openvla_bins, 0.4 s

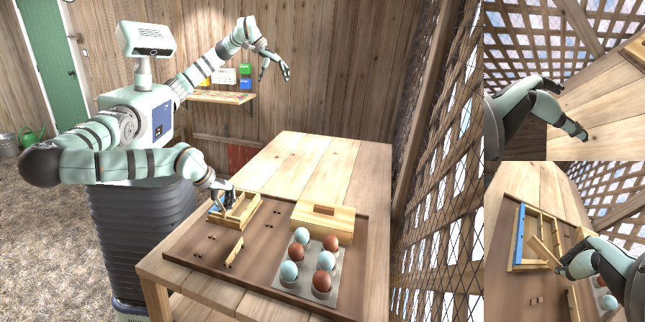R -55 135 801, 1 91 42, 91 -19 38, 0, tips 12 33 104, 16 45 106, 3 45 106. L 118 -311 1042, 3 90 43, -99 -3 13, 81, tips 13 10 103, 18 -89 104, 3 -90 105. Base. Camera 550, -2 -91 -42

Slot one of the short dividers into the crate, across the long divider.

154 108 170 126 40 86 0 128 128 128 128 128 128 128 128 128 128 128 128 128 128 128 255 128 128 128 128 128 128 128 128 128 128 128 128
